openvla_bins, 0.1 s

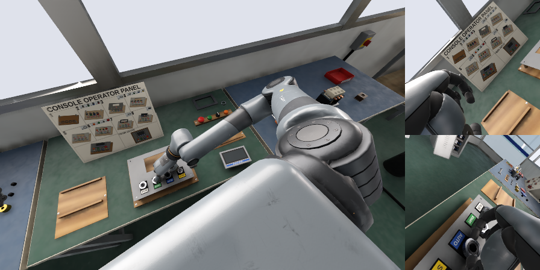R -156 180 667, 0 54 84, -87 41 -27, 12, tips 16 27 108, 26 66 109, 6 44 64, -13 41 57. L -531 205 373, 0 54 84, 14 83 -53, 19, tips 18 -21 108, 26 -70 109, 6 -44 75, -13 -40 67. Base. Head -33 57. Camera 715, 0 -54 -84

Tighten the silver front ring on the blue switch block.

128 128 128 128 144 152 0 128 127 129 128 129 128 128 128 128 128 129 127 128 128 128 128 128 128 52 128 128 128 128 128 128 128 128 128 128 128 128 128 128 128 128 128
